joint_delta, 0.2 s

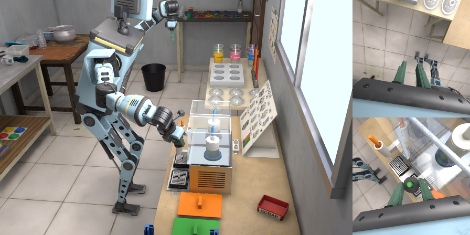R joints 116 77 -99 56 125 -83 -87, 480 -618 232, 24 45 -86, 88 -48 0, 38. L joints 142 70 -83 126 119 -111 62, 333 318 419, 0 0 -100, 0 -100 0, 25. Torso joints 437. Base. Camera 666 -1913 1109, -13 86 -50, 99 13 -3

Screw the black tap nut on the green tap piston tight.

R505564508618453600694495 L500499500500501500501500 B500500500
